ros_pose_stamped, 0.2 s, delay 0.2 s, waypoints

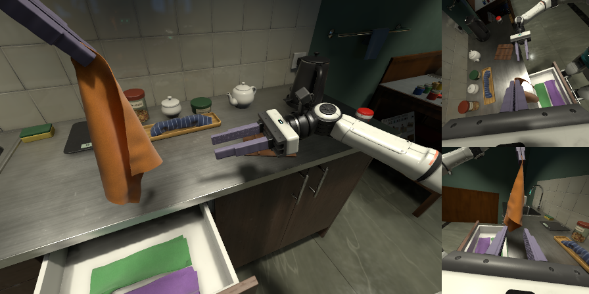R 494 -165 1078, 20 96 -18, 98 -21 0, 44. L 527 38 1290, 11 -59 -80, -97 11 -22, 2. Base. Head -22 38. Camera 150 -32 1363, 73 -30 -62, -37 -93 0
right_pose: {position: {x: 0.4938, y: -0.1648, z: 1.0781}, orientation: {x: -0.597, y: -0.482, z: -0.497, w: 0.405}}
right_gripper: {position: 0.0444}
left_pose: {position: {x: 0.5268, y: 0.0377, z: 1.2899}, orientation: {x: 0.608, y: -0.729, z: 0.275, w: 0.153}}
left_gripper: {position: 0.0021}
base: {forward: 0.0000, left: 0.0000, turn_left: 0.000}
head: {pan: -0.384, tilt: 0.663}

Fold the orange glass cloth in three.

right_pose: {position: {x: 0.4937, y: -0.1653, z: 1.0792}, orientation: {x: -0.601, y: -0.482, z: -0.495, w: 0.402}}
left_pose: {position: {x: 0.5273, y: 0.0382, z: 1.2902}, orientation: {x: 0.604, y: -0.733, z: 0.274, w: 0.151}}
left_gripper: {position: 0.0040}
base: {forward: 0.0005, left: 0.0000, turn_left: 0.000}
head: {pan: -0.382, tilt: 0.665}
